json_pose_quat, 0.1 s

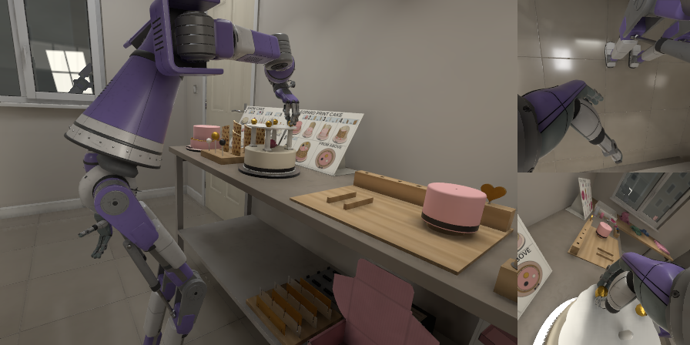R 540 -11 1016, 4 -5 -100, -20 -98 4, 17, tips 15 31 124, 24 62 125, 6 63 125, -10 43 56. L -192 225 534, -69 -61 -40, -40 -14 90, 96, tips 15 12 123, 21 -106 124, 4 -106 125, -13 -107 122. Base. Camera -232 -890 1079, 56 79 -24, 82 -57 6
{"right": {"position": [0.540, -0.011, 1.016], "rotation": [0.023, 0.994, -0.099, 0.024], "gripper": 0.017, "thumb": [0.015, 0.031, 0.124], "index": [0.024, 0.062, 0.125], "middle": [0.006, 0.063, 0.125], "ring": [-0.010, 0.043, 0.056]}, "left": {"position": [-0.192, 0.225, 0.534], "rotation": [0.515, 0.733, -0.403, -0.186], "gripper": 0.096, "thumb": [0.015, 0.012, 0.123], "index": [0.021, -0.106, 0.124], "middle": [0.004, -0.106, 0.125], "ring": [-0.013, -0.107, 0.122]}, "base": [0.000, 0.000, 0.000]}

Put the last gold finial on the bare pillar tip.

{"right": {"position": [0.540, -0.012, 1.015], "rotation": [0.021, 0.999, -0.026, 0.024], "thumb": [0.014, 0.030, 0.124], "index": [0.024, 0.063, 0.125], "middle": [0.006, 0.064, 0.125], "ring": [-0.010, 0.042, 0.056]}, "left": {"rotation": [0.514, 0.734, -0.404, -0.185]}}
